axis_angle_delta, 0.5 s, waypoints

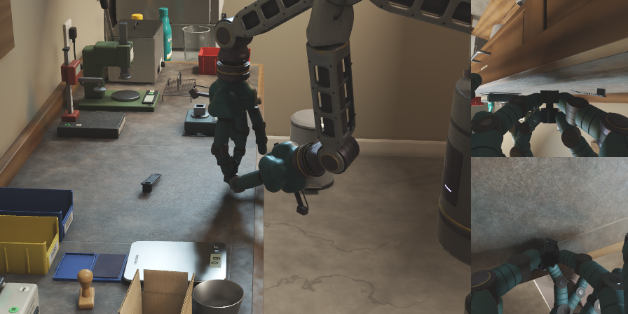R 716 -106 85, 0 0 -100, -37 -93 0, 26, tips 0 -29 231, 37 136 228, 0 26 234, -37 128 231. L 680 -71 44, 62 -60 -51, 70 71 1, 19, tips 0 25 231, 37 -125 232, 0 -22 234, -37 -124 232. Camera 656 1803 910, 2 -92 -39, -100 -3 2

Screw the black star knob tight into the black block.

right position: -0.1 0.1 -0.1; rotation: 0.05 0.20 0.98 0.4; gripper: 3.4; thumb: 0.0 -0.5 0.0; index: 0.0 0.0 0.0; middle: 0.0 0.5 0.0; ring: 0.0 0.7 -0.3
left position: 0.0 -0.1 0.1; rotation: 0.21 -0.73 -0.65 0.2; gripper: 0.4; thumb: 0.0 -1.7 -0.6; index: 0.0 0.0 0.0; middle: 0.0 2.5 -1.0; ring: 0.0 0.1 0.0
